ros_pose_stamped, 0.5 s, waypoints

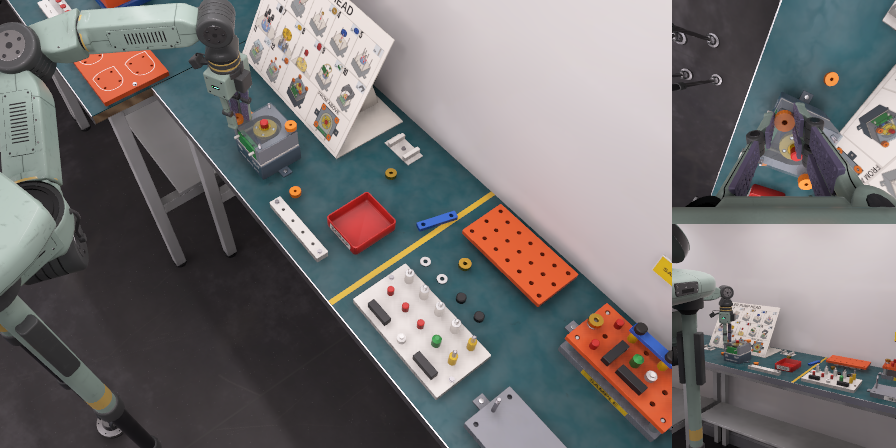R 694 -22 118, 0 0 -100, 99 13 0, 23. Base. Camera 44 -779 1144, 44 34 -83, 58 -81 -3
pose: {position: {x: 0.6935, y: -0.0223, z: 0.1179}, orientation: {x: 0.661, y: 0.751, z: -0.002, w: 0.001}}
gripper: {position: 0.0228}
base: {forward: 0.0000, left: 0.0000, turn_left: 0.000}

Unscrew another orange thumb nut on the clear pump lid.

pose: {position: {x: 0.6944, y: -0.0217, z: 0.1179}, orientation: {x: 0.661, y: 0.751, z: -0.002, w: 0.001}}
gripper: {position: 0.0378}
